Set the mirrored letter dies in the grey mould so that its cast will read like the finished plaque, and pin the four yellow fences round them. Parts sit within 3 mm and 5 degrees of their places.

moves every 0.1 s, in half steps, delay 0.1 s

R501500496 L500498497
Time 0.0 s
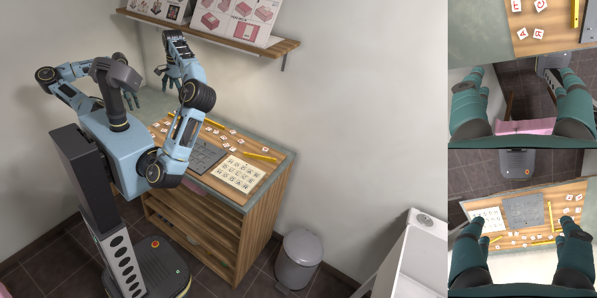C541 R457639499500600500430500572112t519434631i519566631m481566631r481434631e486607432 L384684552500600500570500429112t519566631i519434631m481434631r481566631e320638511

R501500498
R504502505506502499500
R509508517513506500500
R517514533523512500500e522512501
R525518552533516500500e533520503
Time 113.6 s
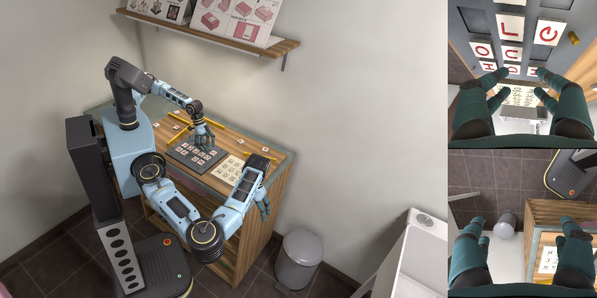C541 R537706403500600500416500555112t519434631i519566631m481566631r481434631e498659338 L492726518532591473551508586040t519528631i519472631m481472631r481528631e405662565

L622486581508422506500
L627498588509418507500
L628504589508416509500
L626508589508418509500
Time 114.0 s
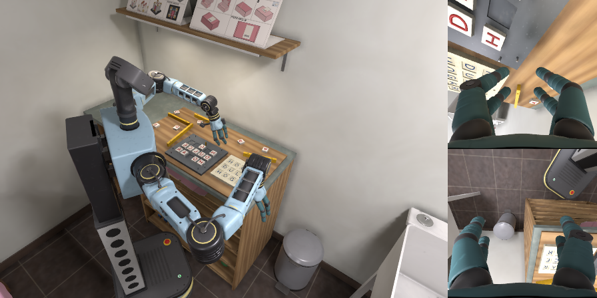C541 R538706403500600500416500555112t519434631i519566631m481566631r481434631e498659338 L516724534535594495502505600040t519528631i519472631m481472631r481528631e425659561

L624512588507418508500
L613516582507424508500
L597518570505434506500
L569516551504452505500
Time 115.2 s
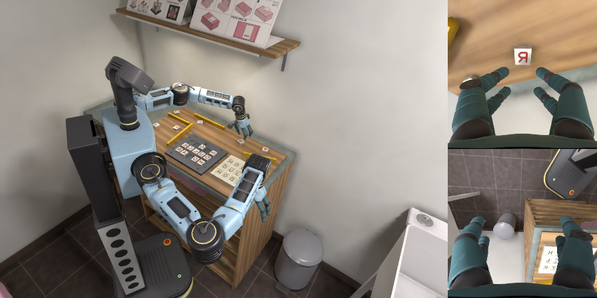C541 R538706403500600500416500555112t519434631i519566631m481566631r481434631e498659338 L542729553525596516446500584039t519528631i519472631m481473631r481527631e452664542

L493544500t500497499i500504499m500504499r500496499
L496546499t500494499i500509498m500509498r500491498
L496538499t500503501i500496501m500496501r500504501
L497526500t500503501
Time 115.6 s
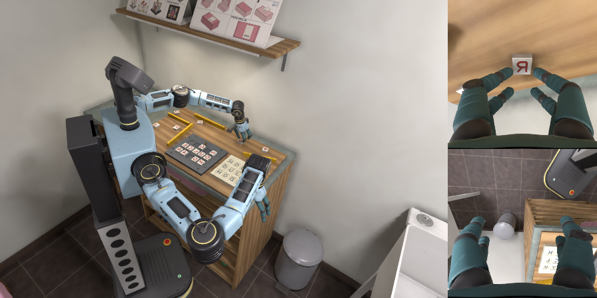C541 R538706403500600500416500555112t519434631i519566631m481566631r481434631e498659338 L542736553524596517446499584027t519522630i519479629m481479629r481521629e453666541

hold
Lm500497501r500503501
L496500499
hold
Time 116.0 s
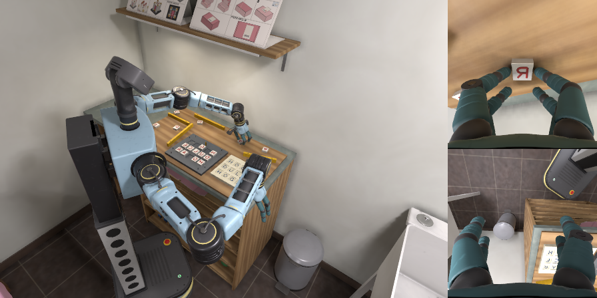C541 R538706403500600500416500555112t519434631i519566631m481566631r481434631e498659338 L542738553525595517446499584036t519526631i519474631m481474631r481526631e453668541

hold
Lt500494500i500505500m500506500r500494500
Lt500496499i500503499m500504499r500496499
Lt500489497i500517495m500518495r500483495
Lt500496500i500504500m500505500r500496500
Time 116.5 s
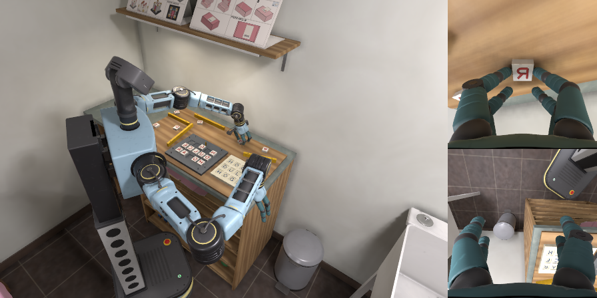C541 R538706403500600500416500555112t519434631i519566631m481566631r481434631e498659338 L542738552525595517446499584030t519523631i519477631m481477631r481523631e453668541

Lt500502501i500498501r500497501
Lm500500502r500500502
Lr500498501
Lt500493498i500510497m500508497r500492497
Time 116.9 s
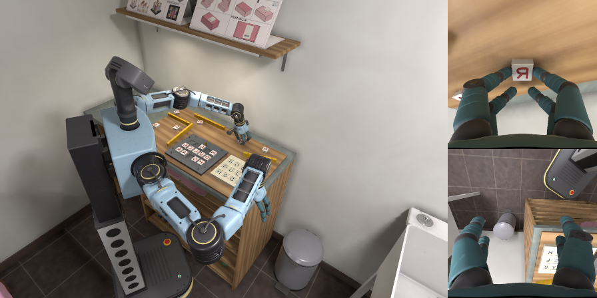C541 R538706403500600500416500555112t519434631i519566631m481566631r481434631e498659338 L542738552525595517446499584030t519523631i519477631m481483631r481517631e453668541

Lt500482493i500526489m500523489r500478489
Lt500499500i500499500m500500501r500500501
Lt500491498i500514496m500509497r500491497
Lt500482493i500529487m500519490r500481490
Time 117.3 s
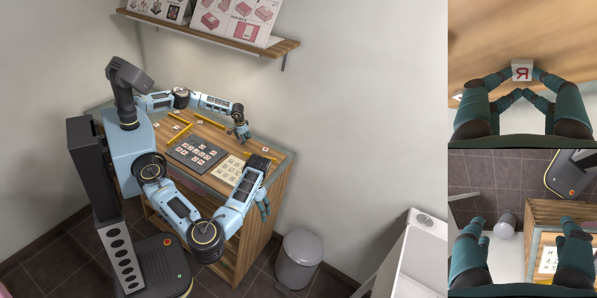C541 R538706403500600500416500555112t519434631i519566631m481566631r481434631e498659338 L542738552525595517446499584026t519521630i519478630m481493628r481508628e453668541

L497496500t500474487i500540477m500530478r500469478
L497486500m500527480r500472480
L494474501500504500500t500474488i500539477m500528480
L482460497500516500500i500540477
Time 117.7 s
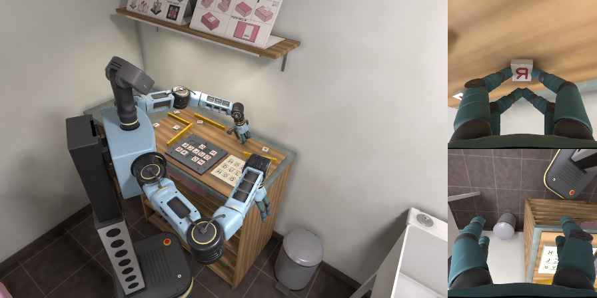C541 R538706403500600500416500555112t519434631i519566631m481566631r481434631e498659338 L542737553525595517446499584023t519519630i519479630m481495627r481505627e453668541

L468450493501532498500i500540476r500472480
L444450487502560497500e431464566
L422458483502584497500e410470574
Re502494504 L403470478501604496500i500539477m500527480e393482574
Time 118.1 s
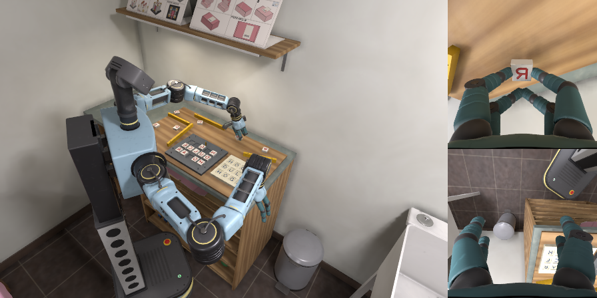C541 R538706403499600500416499555112t519434631i519566631m481566631r481434631e497659338 L536729551529595512467498594023t519519630i519479630m481495627r481505627e446663548

L394482477502614494500
L388490474500618493500
L386494475499620494500
L384496476499620494500t500475489m500527481r500473481
